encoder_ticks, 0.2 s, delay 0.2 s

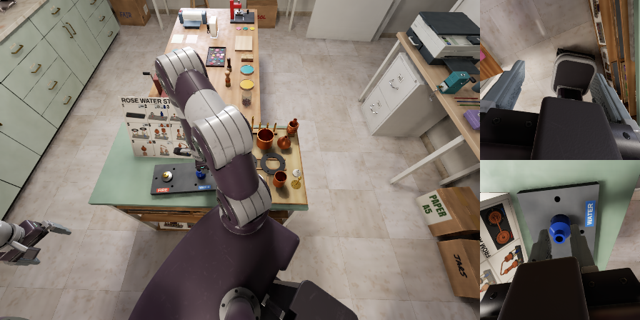R joints 23 29 38 112 -6 -4 120, 335 -303 121, 8 -3 -100, -67 74 -8, 30. L joints 3 40 23 76 0 41 -3, 523 217 198, 0 0 -100, 0 -100 0, 94. Torso joints 841. Base. Head -55 60. Camera -18 -55 880, 28 -41 -86, -82 -57 0
2310,2374,2482,3322,1983,2005,3418,30,2087,2508,2305,2918,2048,2510,2008,94,841,0,0,2048,1417,2728

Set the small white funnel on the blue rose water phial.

2537,2300,2567,3373,2050,1922,3028,30,2087,2508,2305,2918,2047,2509,2009,94,840,0,0,2048,1417,2728
